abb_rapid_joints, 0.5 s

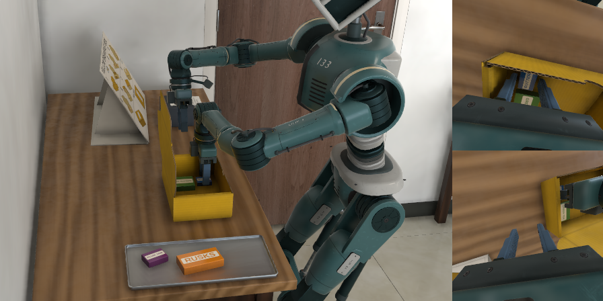R joints 58 50 -57 99 85 -89 39, 465 -209 121, -3 30 -95, -7 95 30, 40. L joints 68 5 -90 83 -111 86 -97, 413 -57 27, 0 -1 -100, -6 100 -1, 44. Torso joints 402. Base. Camera 639 1604 976, -15 -88 -46, -99 15 4
T_ROB_R: MoveAbsJ [58.4,49.7,-57.4,98.8,85.3,-89.5,38.6], vmax, fine, tool0;
T_ROB_R: g_MoveTo 40.1;
T_ROB_L: MoveAbsJ [68.5,4.6,-89.7,83.2,-111.1,85.8,-97.4], vmax, fine, tool0;
T_ROB_L: g_MoveTo 43.9;
Set_torso [402.0];
Set_base [0.0,0.0,0.0];

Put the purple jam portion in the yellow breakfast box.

T_ROB_L: MoveAbsJ [75.3,9.6,-82.0,92.9,-104.3,95.6,-94.6], vmax, fine, tool0;
Set_base [-0.2,-0.1,0.0];
